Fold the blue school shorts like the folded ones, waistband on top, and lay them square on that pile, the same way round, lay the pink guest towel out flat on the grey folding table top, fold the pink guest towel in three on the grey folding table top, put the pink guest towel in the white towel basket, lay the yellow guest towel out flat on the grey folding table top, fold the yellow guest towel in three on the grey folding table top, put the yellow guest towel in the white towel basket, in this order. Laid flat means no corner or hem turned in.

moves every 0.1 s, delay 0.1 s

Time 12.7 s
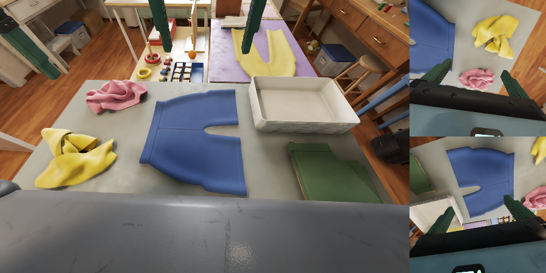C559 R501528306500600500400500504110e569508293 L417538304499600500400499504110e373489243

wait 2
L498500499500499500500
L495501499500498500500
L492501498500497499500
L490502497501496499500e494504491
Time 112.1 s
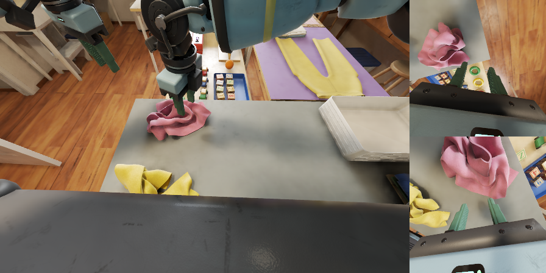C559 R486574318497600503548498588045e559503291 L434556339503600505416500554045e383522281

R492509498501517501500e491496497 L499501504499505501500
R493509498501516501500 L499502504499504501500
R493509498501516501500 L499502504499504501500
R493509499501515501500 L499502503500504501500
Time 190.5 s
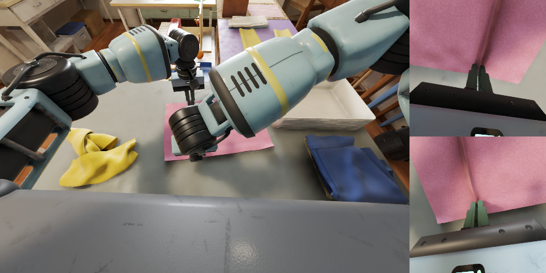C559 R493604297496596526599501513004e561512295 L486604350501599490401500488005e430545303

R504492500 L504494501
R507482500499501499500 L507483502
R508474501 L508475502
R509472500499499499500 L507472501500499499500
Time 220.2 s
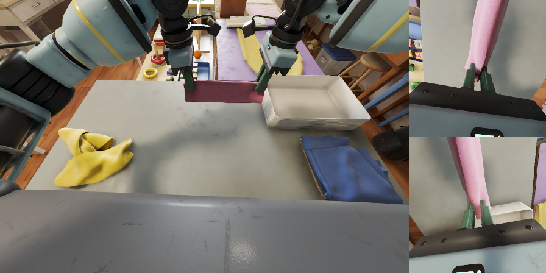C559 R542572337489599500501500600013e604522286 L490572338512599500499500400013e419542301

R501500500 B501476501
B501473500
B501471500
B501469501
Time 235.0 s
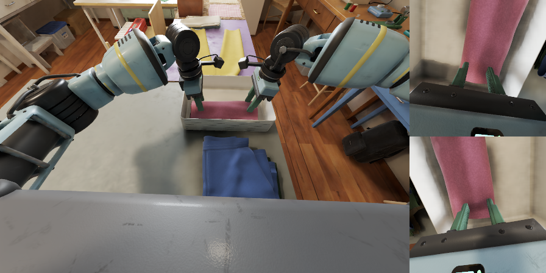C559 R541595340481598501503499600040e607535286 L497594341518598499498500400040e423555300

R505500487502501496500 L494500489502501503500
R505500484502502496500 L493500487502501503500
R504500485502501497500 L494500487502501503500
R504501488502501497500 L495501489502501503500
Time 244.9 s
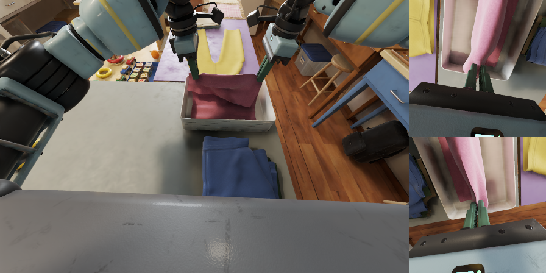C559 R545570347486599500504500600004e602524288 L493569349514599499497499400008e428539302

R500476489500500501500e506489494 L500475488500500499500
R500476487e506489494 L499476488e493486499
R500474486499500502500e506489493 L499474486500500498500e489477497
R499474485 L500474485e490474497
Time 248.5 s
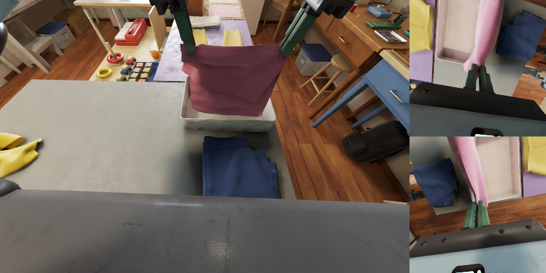C559 R544541329481598500504501600004e609511280 L492540331520598499497500400008e418516298

hold
R500500493500499500500 L500500492499499500500
R500501487499498500500 L500501484498498500500e493495497
R501502486498498501500 L501502482498498500500e492493496
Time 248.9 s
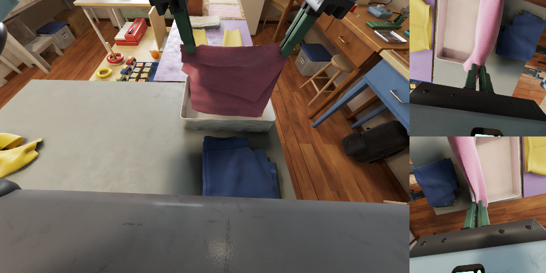C559 R544541328481598500503501600004e610511279 L493540329520598499497499400008e418516298

R501504488497498501500 L501503486497498500500e495494497
R501506493496499500500 L501506492497499501500e498499499
R501508498496499500500 L501509498497500501500e501503501
R501512504497500500500 L501513505496500500500e503508503
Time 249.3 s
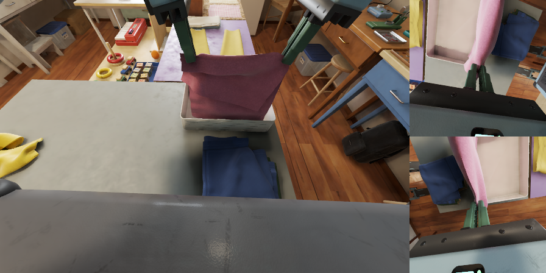C559 R544543323481598496501504600004e612512278 L493542324519598496499496400008e416514297

R502515509497501500500 L502515510e505509504
R502514513 L502513514498501500500e506506503
R501511515499500499500 L500511517e507505503
R500508517 L500508519500500501500
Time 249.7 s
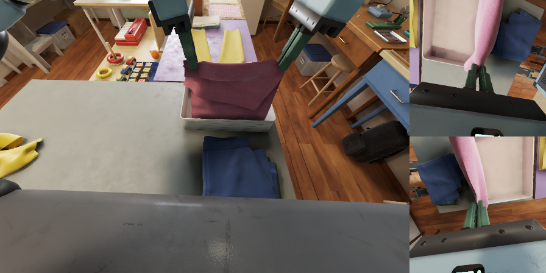C559 R545549326480598492502509600004e611515280 L494547327519598491499491400008e418517298

R500507519 L500507520
R501507520500501499500 L500507521500501501500
R501508520 L500508521501501501500
R500508520502500499500 L500509521
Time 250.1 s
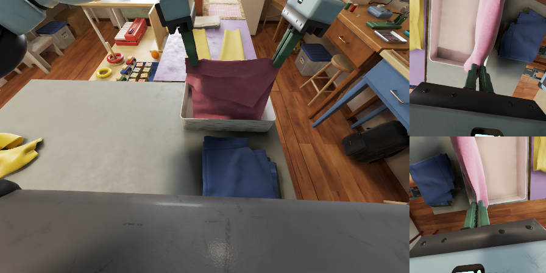C559 R545552334482598492502509600004e606516284 L494550336518598491498491400008e422518300

R500508519503500499500 L500509520502500501500
R500509519503500499500 L501509519503500501500
R501509519503500499500 L501509518504500501500
R500509518503500499500 L500509518503500501500
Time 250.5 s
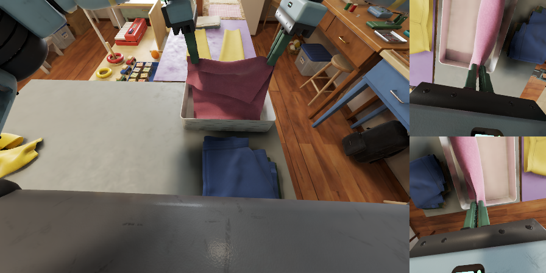C559 R545555343483598495502506600004e602518287 L494554344516598493498493400008e427520301

R500509517 L500509519503500501500
R500509517502501499500 L500509518503500500500
R501509517503501499500 L500509517503500500500
R500508515503500499500 L500508516503500501500
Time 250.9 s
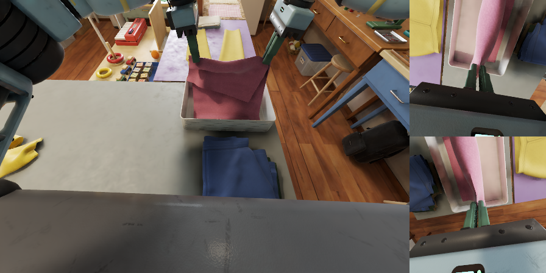C559 R545559351484599498503503600004e597520289 L494558352515599497498497400008e431522301

R500508514503500499500 L501508515503500501500
R501508514 L500507514503500501500
R501507513502500500500 L500507513
R500506512502500499500 L500507513502500500500
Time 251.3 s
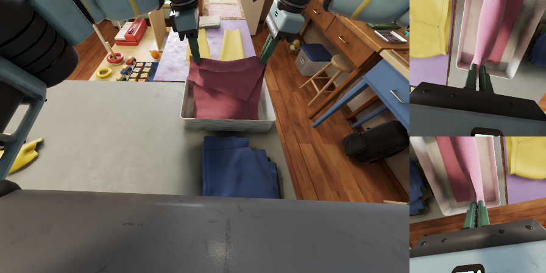C559 R546563357485599501503499600004e593521291 L494562359514599501498501400008e436523302

R500506510502500499500 L501506510502501500500
R500503506 L500503506
L500501502501500501500
R500499500501500500500 L500500500
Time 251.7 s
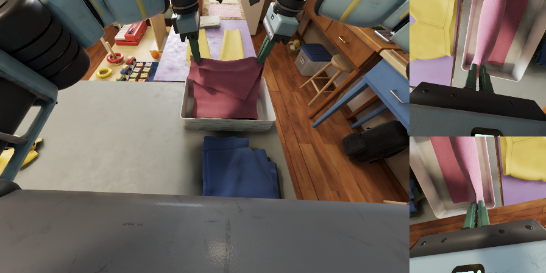C559 R546565361486599503503497600004e591522292 L494564363514599502497503400008e440524302

R500500500 L500500500501500500500
hold
hold
hold
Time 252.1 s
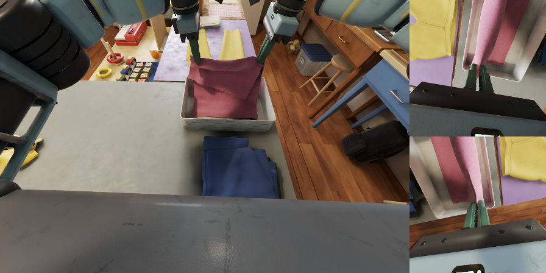C559 R546565361486599504503496600004e591522292 L494564363514599503497504400008e439524302

hold
R500499495 L500499495
R500498489499500500500e509496496 L500498489499500500500e489496500
R500497486e511495495 L500498486498500500500e488496499
R499498485498501500500e511497494 L501498485
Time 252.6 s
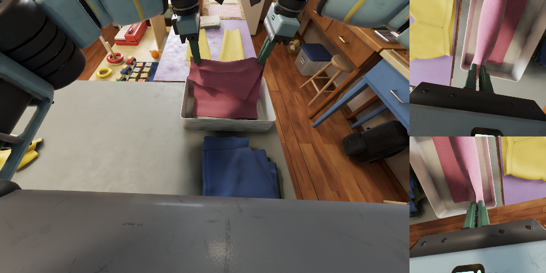C559 R546565359486599503503497600004e593522291 L494564361514599503497503400008e437524302

R500500484498501500500e511498495 L500500484498500500500
R499500484498500500500 L500499483498501499500
R500502482497500500500 L500502482496501500500
R499503482496500500500 L500504482495500500500
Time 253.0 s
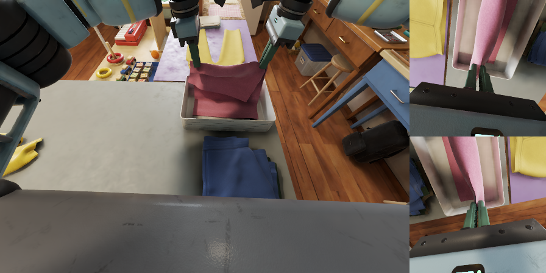C559 R546565352486599501504499600004e598521289 L494564354514599500496501400008e431524302

R500507482495500500500 L500507482495500500500
R499510483494500501500 L499509483495500500500
R499512484495500500500 L499512484495500501500
R500515485496500499500 L499515485496500501500
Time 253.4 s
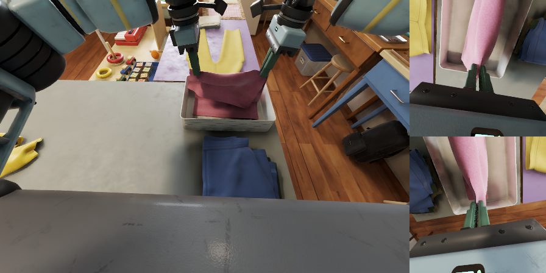C559 R545567345486599495504506600004e601522288 L494566346514599493496494400008e428526302

R500517487496501499500 L500517487496501501500
R500518488496501500500 L500518489496501501500e497507500
R500519489497500500500 L500519490496501501500
R500519491498500499500 L500519491
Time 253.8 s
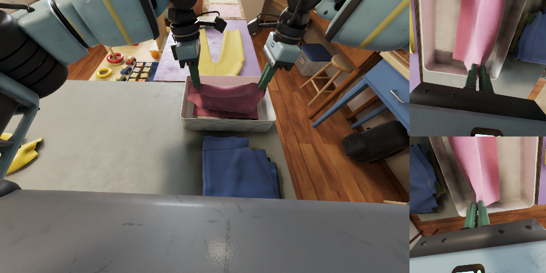C559 R545574339487599489505512599004e604525287 L494573341512599488496488401008e426529302

R500519492498501499500 L500519492499501501500
R499519493 L499519494
R500519494 L500519495
R500519495500500499500 L500518496500500501500
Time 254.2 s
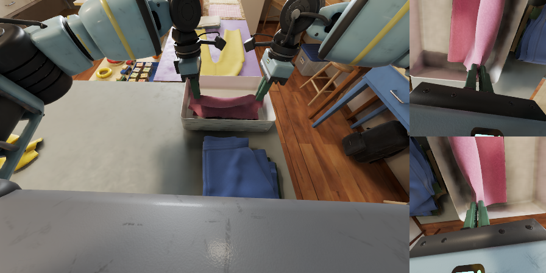C559 R545583335488598487505514599004e606529287 L494582338511598486495486401007e424534302

R500518496 L500518497500501501500
R500516497501500499500 L500517498501501501500
R500516498502501499500 L500516499502501501500
R500515499503501499500 L500515499503501501500
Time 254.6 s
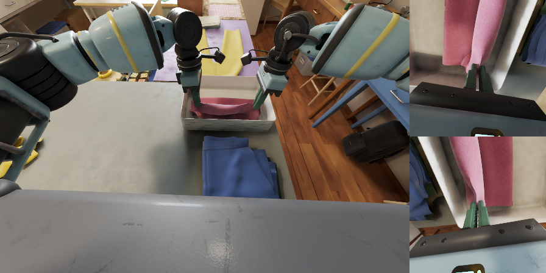C559 R545591333489599488505513599004e607533286 L494590336509599487494487401007e424538302

R500514499503500499500 L500514500e498502499
R500512499502500499500 L500512500502500500500
L500507500
R500502500
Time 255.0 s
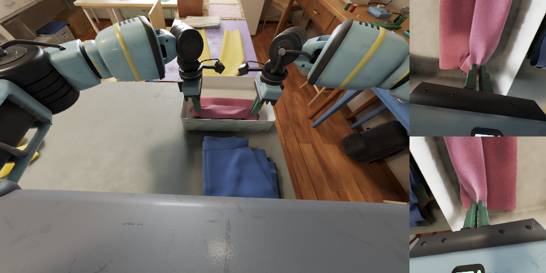C559 R545597333490599492506509599004e607535286 L494596336508599490494491401008e423540302

R500500500
hold
R500499500 L500499500
R500493501 L500493501
R500485502501500500500 L500486501501500500500
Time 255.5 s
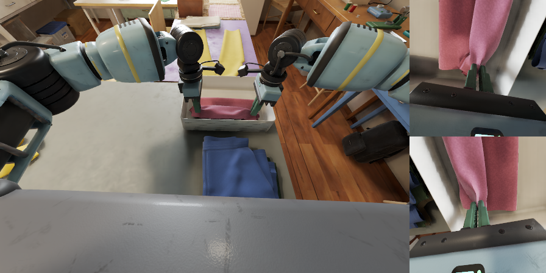C559 R545597333490599492506509599004e608535286 L494596336509599491494491401008e423540302

R500480503 L500481502
R500479503501500501500 L499479503501500499500
R500479505501500501500 L500479505501500499500
R501478508502500500500e498486500 L500478506501500499500
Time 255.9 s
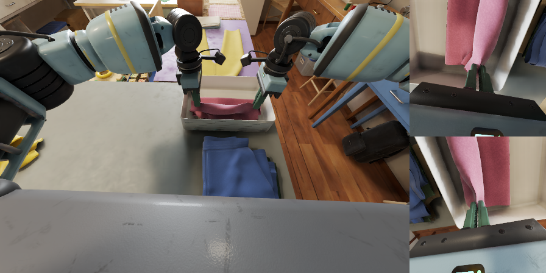C559 R545589334489599493506507600004e608532286 L494588337510599492494493400008e422537302

R500476510502500500500 L501475509502500499500
R500473513503500501500 L500474512503499499500
R500474517503499501500 L500474516504499499500
R501478520503499500500 L501478519504499500500
